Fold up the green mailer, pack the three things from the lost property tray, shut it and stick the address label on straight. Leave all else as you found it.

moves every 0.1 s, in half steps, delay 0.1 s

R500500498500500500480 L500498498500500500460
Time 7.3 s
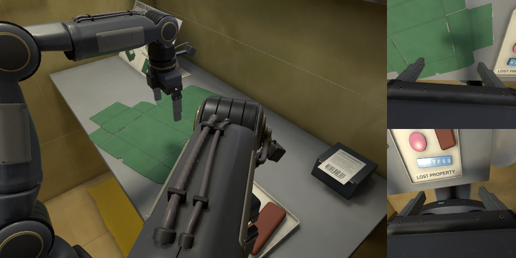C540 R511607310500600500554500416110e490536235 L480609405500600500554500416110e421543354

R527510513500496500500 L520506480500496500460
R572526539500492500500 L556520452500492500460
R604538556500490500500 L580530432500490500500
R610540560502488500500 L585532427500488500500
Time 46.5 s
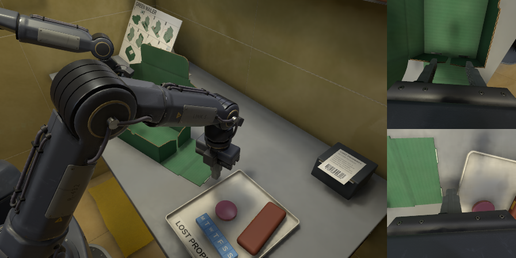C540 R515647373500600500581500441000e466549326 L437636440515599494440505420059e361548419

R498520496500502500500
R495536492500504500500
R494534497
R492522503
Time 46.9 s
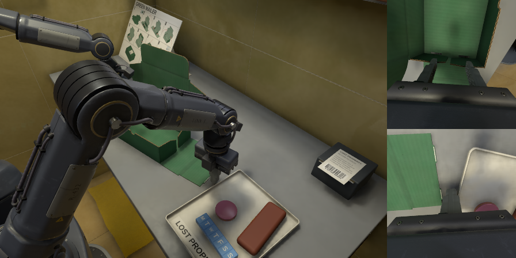C540 R514651372500600500579500439000e467550326 L437636440515599494440505420059e361548419

R487510511
R485502513
R489492509
R496482504
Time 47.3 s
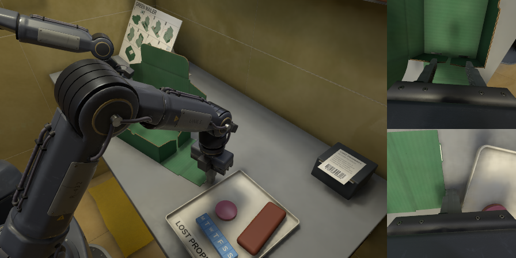C540 R511653374501600500579500439000e466550328 L437636440515599494440505420059e361548419

R494470505
R489460509500500502500
R481454514
R476454520
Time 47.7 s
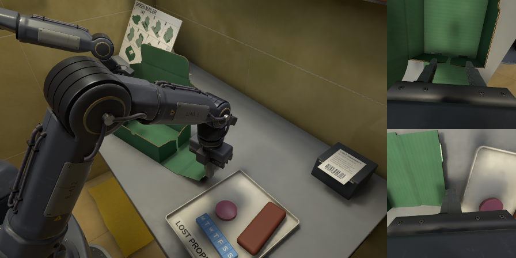C540 R510646375501600500579499439000e464548326 L437636440515599494440505420059e361548419

R468458525
R466464525
R491476507
R524494482
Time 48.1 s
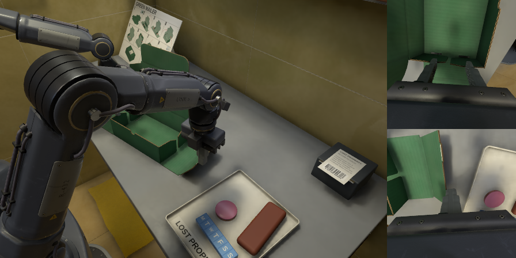C540 R505637379501600500579499439000e460545325 L437636440515599494440505420059e361548419

R547536465
R549572465e530522515
R532560477
R513524491
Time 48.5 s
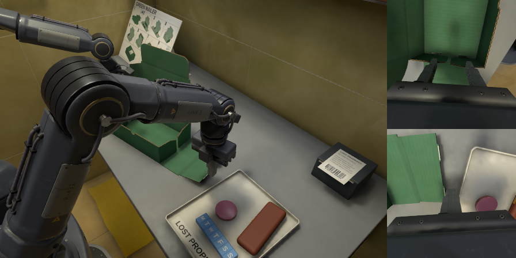C540 R513646372500600500579500439000e464548325 L437636440516599494440505420059e361548419

hold
hold
R500522500502500504500
R498540502505500506500
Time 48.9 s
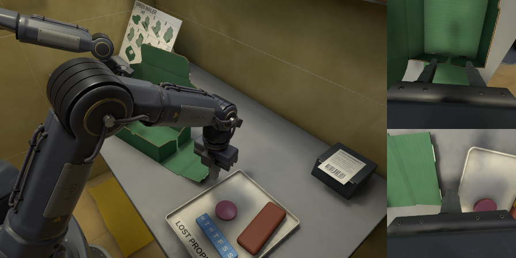C540 R513647372500600501579500439000e465548326 L437636440516599494440505420059e361548419

R487534511507500509500
R476508520509500511500
R476476520509500511500
R480452518509500511500
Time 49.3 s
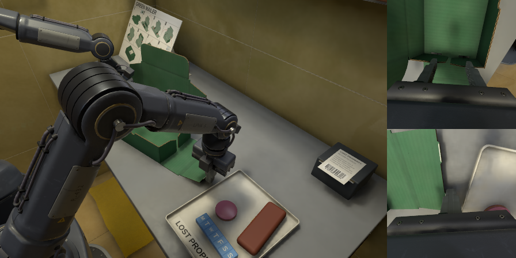C540 R510652374493600505579509439000e468550326 L437636440516599494440505420059e361548419

R466444527507500511500
R455452536505500508500
R442466546
R440482546498498498500
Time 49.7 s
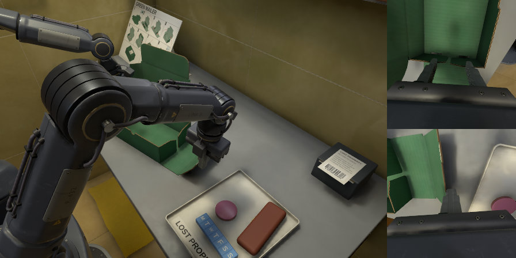C540 R503641380487599510578516440000e465547323 L437636440515599494440505420059e361548419

R462494528498500496500
R487500511
hold
hold
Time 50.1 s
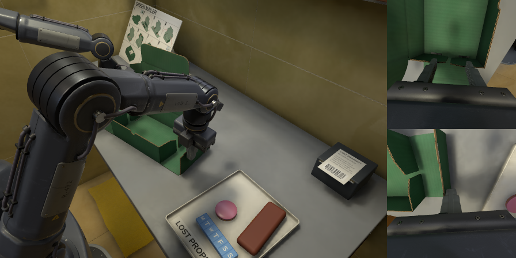C540 R497639385489599509578514439000e461546324 L437636440516599494440505420059e361548419

R506536495493498491500
R511566493486500483500
R508570497487500485500
R502580500489500491500 L516530496503496494500
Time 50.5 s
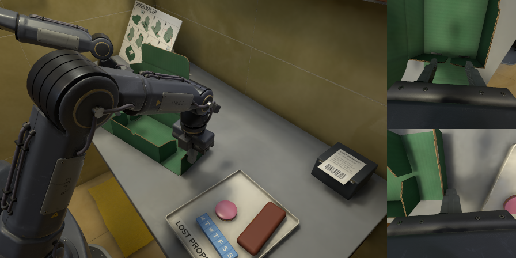C540 R497643384497600505579505439000e460546327 L437636440516599495440505420058e361548419

R496574504491500495500
R491516509
R491492507
R494484505
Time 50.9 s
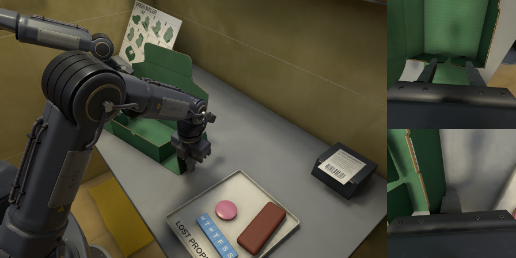C540 R496653385500600500579500439000e460549333 L437636440516599494440505420059e361548419

R494474505
R493464507
R485454511505500508500
R478452518511500515500
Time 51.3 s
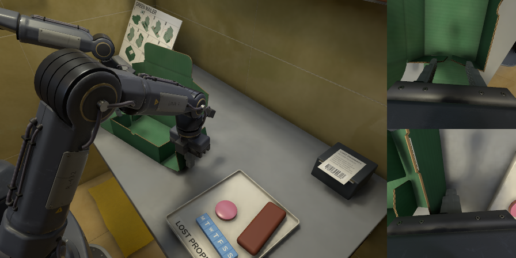C540 R496648386500600500579500439000e459547332 L439636439517598494441505420059e361548419

R468454525518500524500
R463462530525500534524
R466478525530498537500
R476490518532498539540
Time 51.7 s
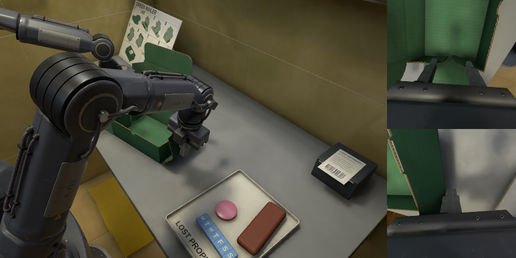C540 R490639390481597514577524440000e461546325 L439636439517598494441505419058e361548419

R493484507528500536540 L502530504
R502474502525500532540
R495468507523500528539
R483470514518500524500
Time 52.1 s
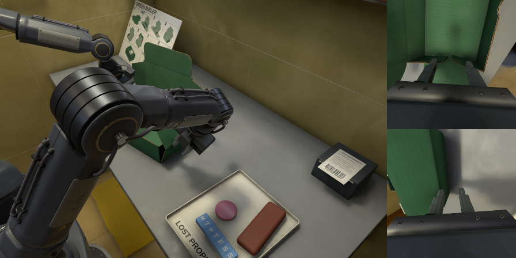C540 R488636391459585532568553448036e469549320 L439636439518598494441505419058e361548419

R468478525511500515500
R461490532
R459504534498500498500
R463518530495500494492
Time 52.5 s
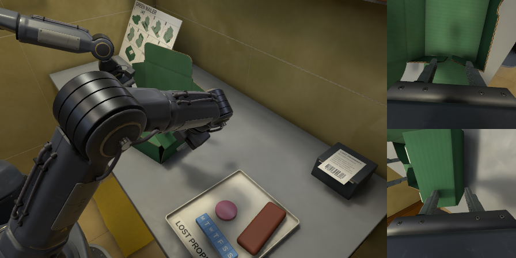C540 R482632396451579538562562452054e470549318 L439636439518598494441505419058e361548419

R470524523491500489500
R481526514484500481488
R489528509475500468500
R492528505470500461500e446484545
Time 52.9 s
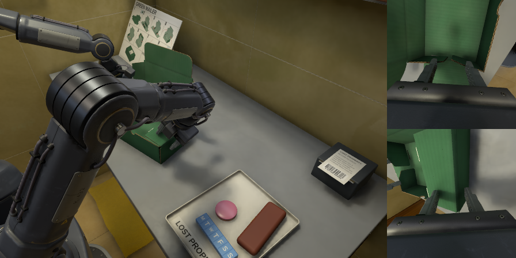C540 R476637400460587531568550447046e467548323 L439636439518598494441505419059e361548419

R496524502472500462500
R498524502475500468500
R500524500475500470500
R502524500477500472500
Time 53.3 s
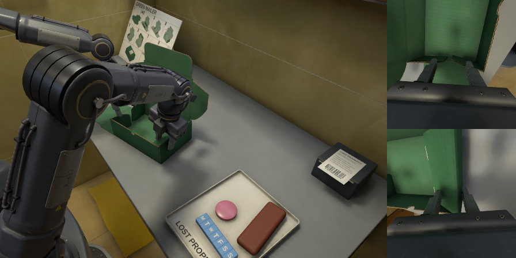C540 R475641401484598513577521440042e457546331 L439636439518598494441505419059e361548419

R504532500482500476500
R504540498486500481486
R506534495491500489500
R510516495496500496472
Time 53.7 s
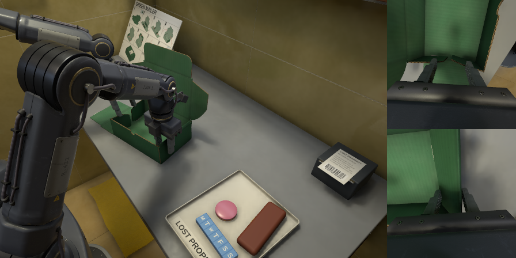C540 R475647401499600501579501439041e450547339 L439636439518598493441505419058e361548419

R513504493
R508504495500498500490
R510502495500498500490
R511500493500500500500
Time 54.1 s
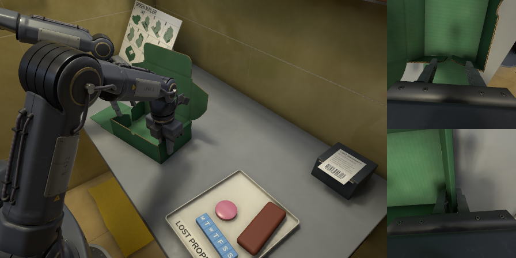C540 R477648400500600500579500439015e450547340 L439636439517598493441505419058e361548419

hold
R508498495498500500494
hold
hold
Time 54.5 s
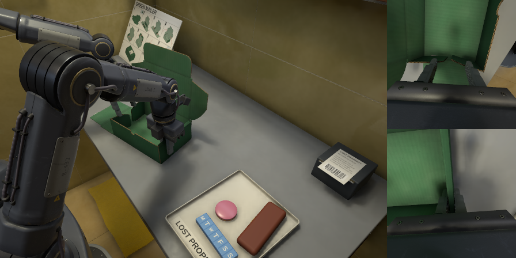C540 R478648399500600500579500439010e451547339 L439636439517598493441505419058e361548419

hold
L503522506
L503484506
L506446503506494497460
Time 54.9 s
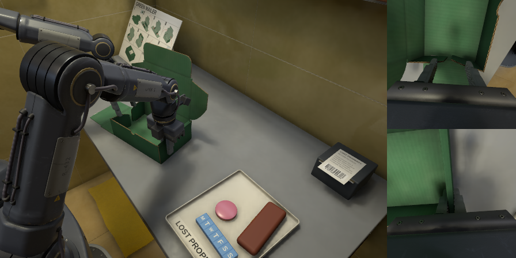C540 R478648399500600500579500439009e451547339 L439636439517598493441504419058e361548419

R502498498 L517442492498476498460
L526468479488456501460
L532492479480446502500
L534496479478444504460
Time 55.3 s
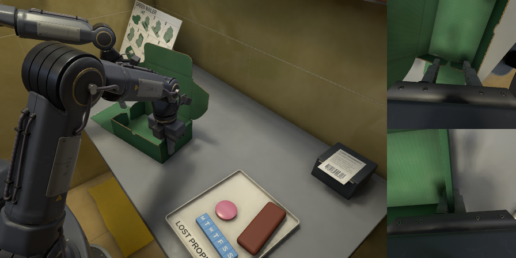C540 R479648399500600500579500439009e451547339 L443627438519598492461500408041e361547417

L534496479478442504467
L534496479478444504500
L534496481478444504500
L536496480478442504500
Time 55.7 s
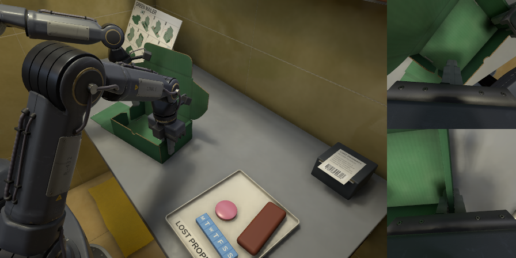C540 R479648399500600499579500439009e451547339 L451626434520597484502484401000e367548417

L534496481478444504500
R500500498502500500500 L534496481478444504500
L534496481478444504500
L534496481478444504500
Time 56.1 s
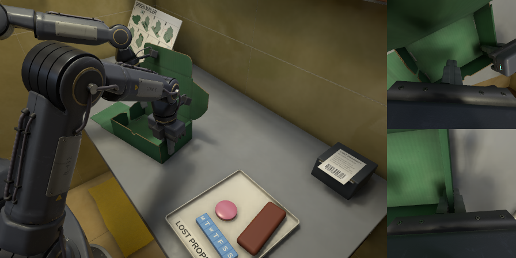C540 R479648399500600500579500439009e451547339 L459626430525594478542469415000e373549416

R498498498 L533498483478444504500
L536498480478448500500
L567500465475466486500
L598504450473488472500
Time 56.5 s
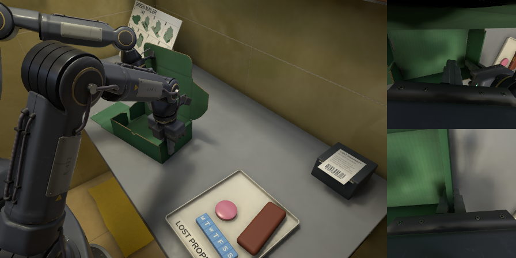C540 R479648399500600500579500439009e451547339 L467625426534590474570457443000e376549415

L601510444479498474500
L589514443486500481500
L558524456493500489500
R500500498 L528532475
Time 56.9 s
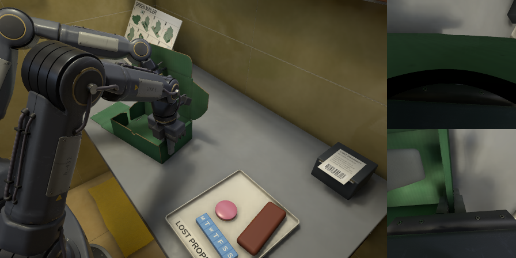C540 R479648399500600500579500439009e451547339 L487628415548580463564439452000e385556418

R498506498 L507536491
R498512498 L502538496
R498514498 L498538498
L498546500
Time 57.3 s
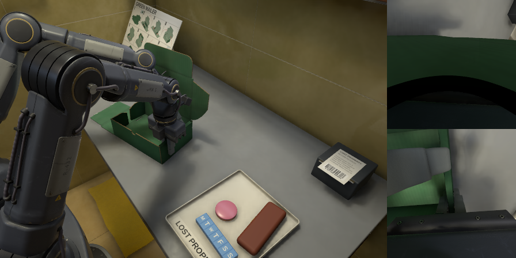C540 R479648399500600500579500439009e451547339 L489633413550578463562438453000e389559419

L498548500
hold
L498548498
hold
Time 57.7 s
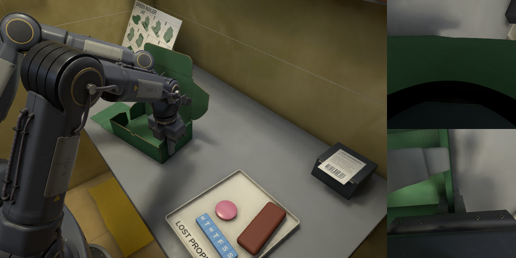C540 R479648399500600500579500439009e451547339 L489634413551576461561435454000e389560421

hold
L498550498
L498554498
L498556498
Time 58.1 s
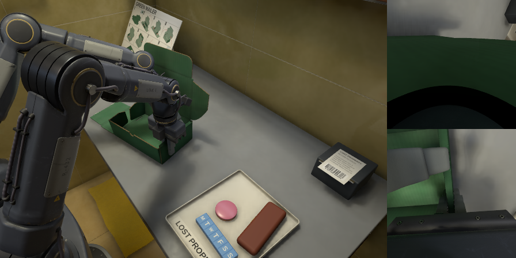C540 R479648399500600500579500439009e451547339 L489634413552576461561435454000e388560421

hold
hold
hold
hold
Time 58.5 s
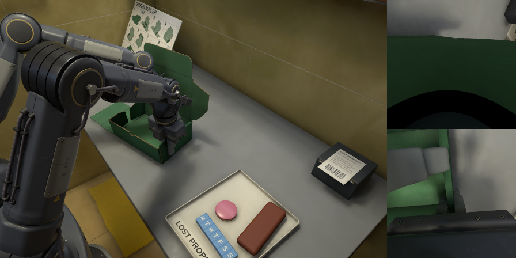C540 R479648399500600500579500439009e451547339 L489634413552576461560435454000e388560421

hold
hold
L498558498
L498560498
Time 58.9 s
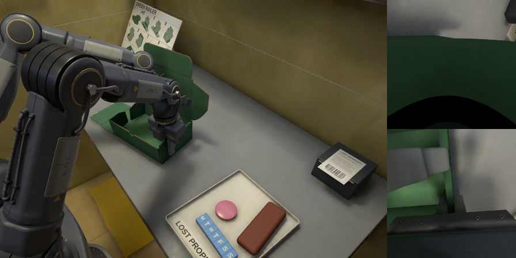C540 R479648399500600500579500439009e451547339 L489634413552576460560435454000e388560421

hold
hold
hold
hold
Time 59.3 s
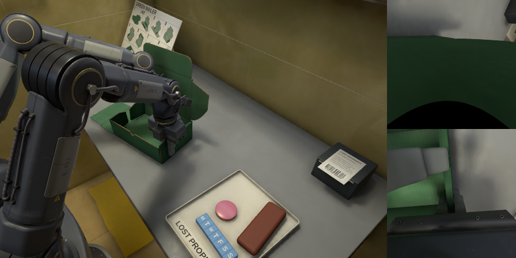C540 R479649399500600501579500439010e451547339 L489634413552576460560434455000e388561422

hold
hold
hold
hold
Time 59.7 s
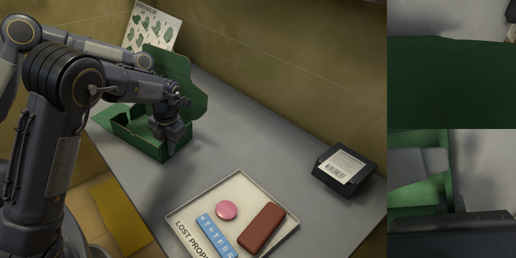C540 R479649399500600501579500439009e451548339 L489635413552576460560435455000e388561422

R498506498500500500495 L498512500
R498504498 L492472503
L481452510509500507500
R500502498 L458454524511500507500
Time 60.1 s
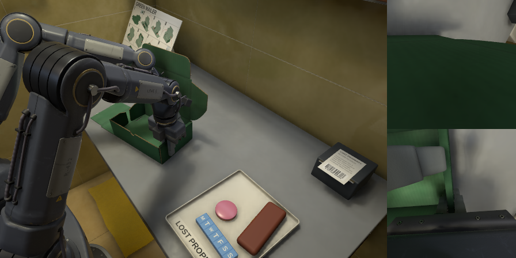C540 R479649399500600501579500439009e451547339 L488631414549578462563438453000e388559420

L429472539513500515500
R500500496 L408478547518502524500
R500500496 L395482540528502536500
R501500494 L391488533534502543500
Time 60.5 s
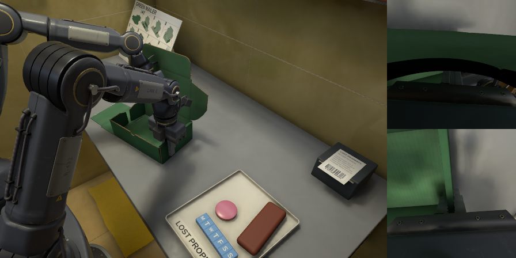C540 R479649399500600500579500439009e451547339 L473625423538588471570452447000e380552416

R504500480500506500500 L388494543530504535500
R509500465500514500500 L381500560521506526500
R510500459500516500500 L378504570516508521500
R508500459500516500500 L380504570516510519500
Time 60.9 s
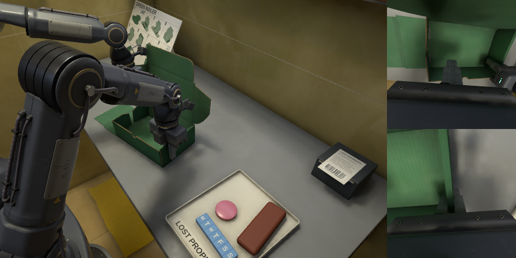C540 R480649394500600500575500434009e451546336 L449624433516598488576480438000e372545410

R505508473 L380504570514510519500
R501514490 L382508570514510517500
R500516496498500500500 L392520569511508513500
L406534567507506509500
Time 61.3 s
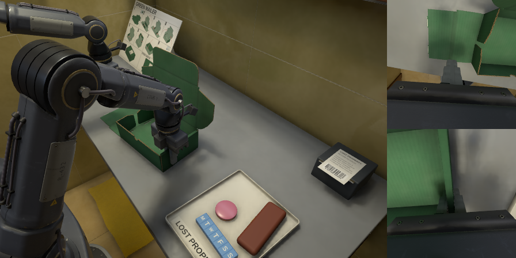C540 R481649390500600500571500430009e451544333 L423626448503600498572496431000e361542409

L427548559
L448560547502500502500
L470578527
L487584511
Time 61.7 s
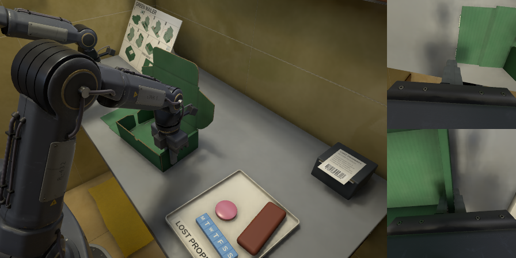C540 R481649390500600500571500430009e451545334 L409637460500600500571500430000e357544412

L494558503
L500520498
hold
hold
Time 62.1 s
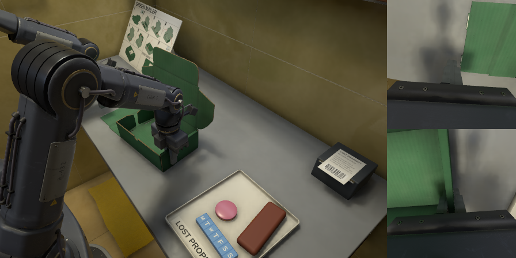C540 R481649390500600500571500430009e451545334 L408647461500600500571500430000e360546416

hold
hold
hold
L500496498
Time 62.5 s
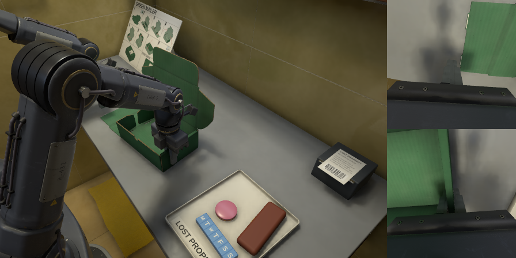C540 R481649390500600500571500430009e451545334 L408647461500600500571500430000e360546416

hold
hold
hold
L502518498
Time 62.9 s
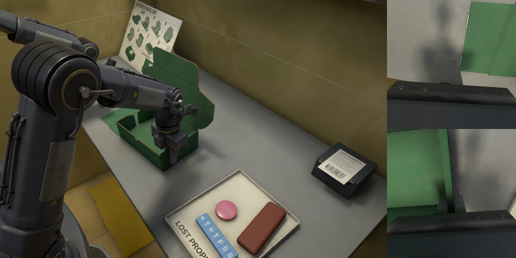C540 R481649390500600500571500430009e451545334 L408647461500600500571500430000e360546416

L504534496
L505532493
L507520489
L513508485
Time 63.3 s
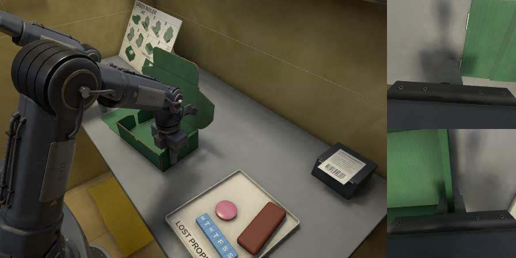C540 R481649390500600500571500430009e451545334 L409652460500600500572500430000e362547418

L517500484
R500516496 L511490489
L509480491
L511466489
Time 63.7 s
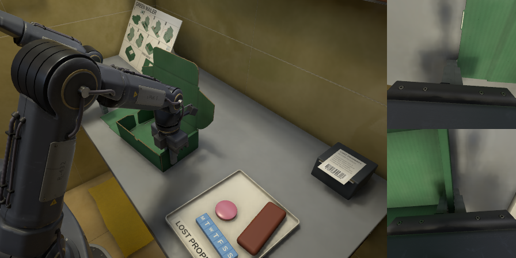C540 R481649390500600500571500430009e451545334 L410652459500600501572501430000e363547417

L515456485
L522452478
L527452471
L535456466498502498500
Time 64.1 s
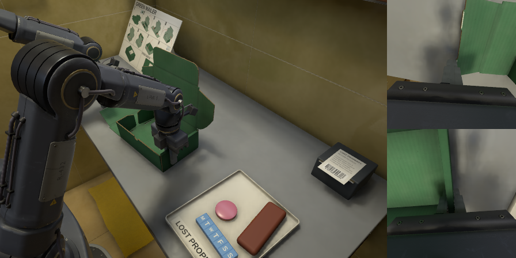C540 R481649390500600500571500430009e451545334 L412643457499600501572501430000e361545414

L533464467
L511476489
L481492516
L461534538
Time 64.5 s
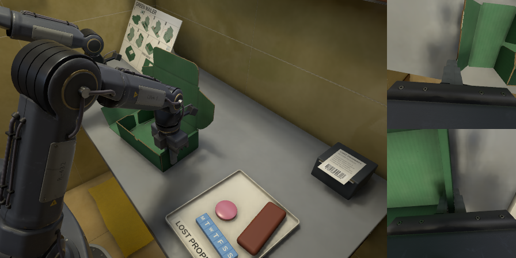C540 R481649390500600500571500430009e451545334 L415637454499600500571501430000e360543411

L460570540
L472558523
L490520505
hold
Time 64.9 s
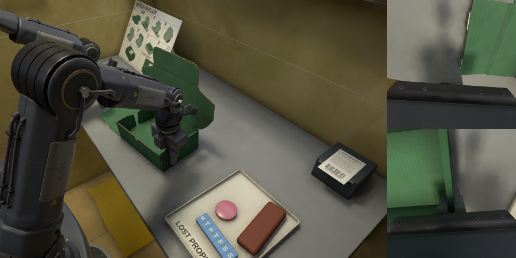C540 R481649390500600500571500430009e451545333 L409647460500600500571500430000e360546416

hold
L502518498498500498500
L505536493495500494500
L515528485493500491500
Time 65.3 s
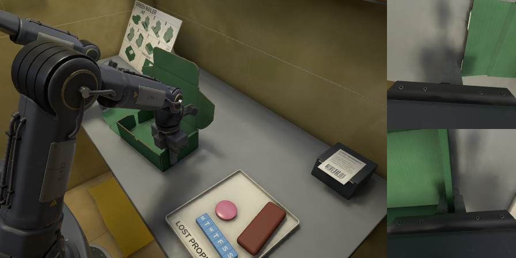C540 R481649390500600500571500430009e451545334 L409650460501600499571498430000e361547417

L522504476491500491500
L522476476489500491500
L522454476489500489500
L533446467491500491500
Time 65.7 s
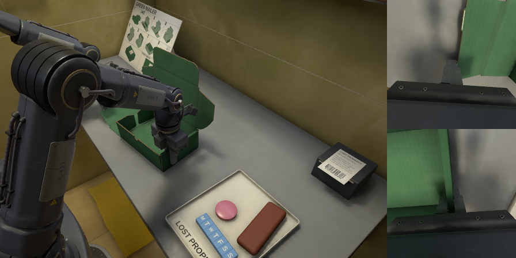C540 R481649390500600500571500430009e451545334 L412649457508599492571489430000e360547418

L544450456493500493500
L553466447498500498500
L551480447502500502500
L533490465504500504500
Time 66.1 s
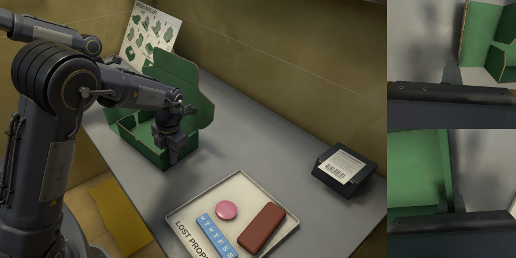C540 R481649390500600500571500430009e451545334 L421640448511599489570485431000e359545415

L513496485
hold
hold
L500506498
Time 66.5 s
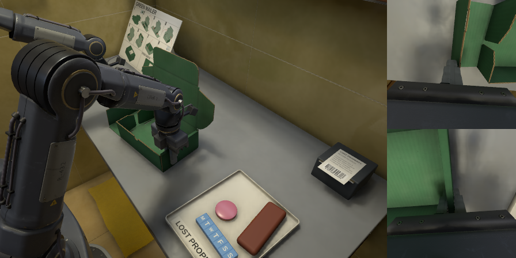C540 R481649390500600500571500430009e451545334 L424639446510599491571487431000e361544413

L496534502507500507500
L492562505515500515500
L496566500513500515500
L500552496509500509500e531514511
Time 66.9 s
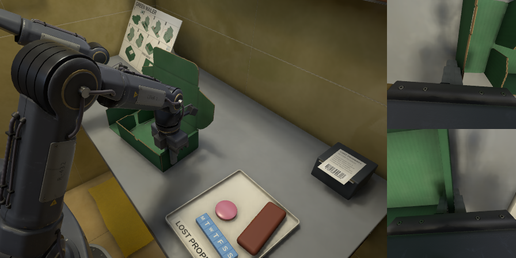C540 R481649390500600500571500430009e451545334 L423648447503600497571496430000e364546414

L507530491507500505500e519510508
L513508487e512504501
L511494489e506498495
L509486489
